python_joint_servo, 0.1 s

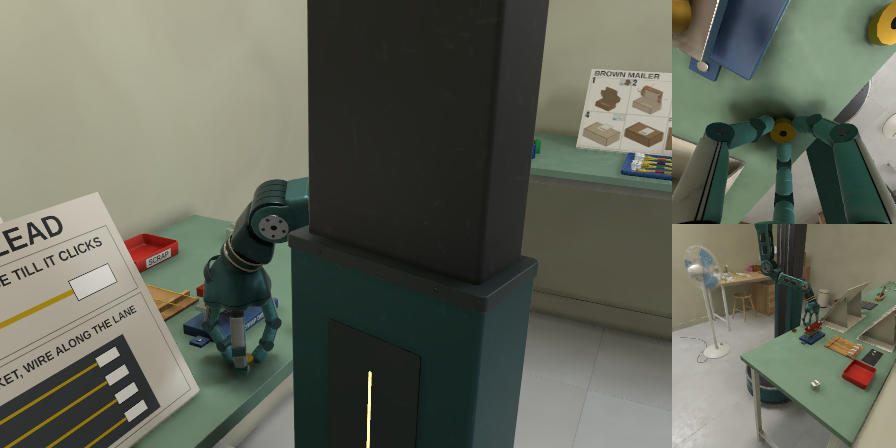R joints -125 -1 78 -18 -43 -150, -97 289 17, 1 -4 -100, 25 -97 4, 25, tips 0 -22 152, 18 10 152, -18 10 152. Torso joints 828. Base. Camera -626 -338 514, 72 61 -34, 65 -76 1
arm.servo_j([-2.185, -0.010, 1.365, -0.319, -0.751, -2.619])
arm.gripper.move(0.025)
arm.move_thumb(0.000, -0.022, 0.152)
arm.move_index(0.018, 0.010, 0.152)
arm.move_middle(-0.018, 0.010, 0.152)
torso.move(0.828)
base.move(0.000, 0.000, 0.000)

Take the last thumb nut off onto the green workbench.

arm.servo_j([-2.185, -0.011, 1.371, -0.317, -0.757, -2.621])
arm.gripper.move(0.027)
arm.move_thumb(0.000, -0.023, 0.152)
arm.move_index(0.018, 0.010, 0.151)
